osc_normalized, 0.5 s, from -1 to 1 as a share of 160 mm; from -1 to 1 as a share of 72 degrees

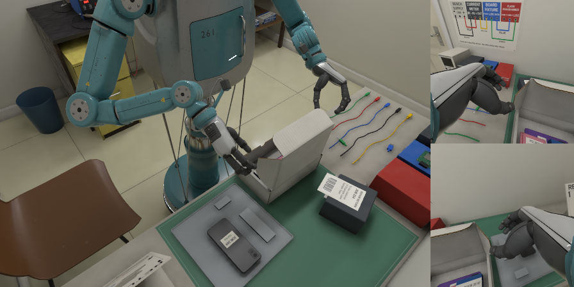R 464 -165 201, 41 57 -71, 83 -55 3, 44, tips 15 17 124, 21 77 125, 4 77 125. L 461 159 199, 42 -56 -71, -82 -57 -3, 44, tips 15 -18 125, 21 -77 125, 4 -76 125. Base. Camera 783 -514 749, -55 41 -73, 61 80 0

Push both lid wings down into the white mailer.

[0.201, -0.064, 0.074, -0.046, -0.075, 0.429, 0.08, 0.000, 0.000, 0.000, 0.000, 0.000, 0.000, 0.000, 0.000, 0.000, 0.200, 0.075, 0.073, 0.045, -0.073, -0.428, 0.08, 0.000, 0.000, 0.000, 0.000, 0.000, 0.000, 0.000, 0.000, 0.000, 0.000, 0.000, 0.000]
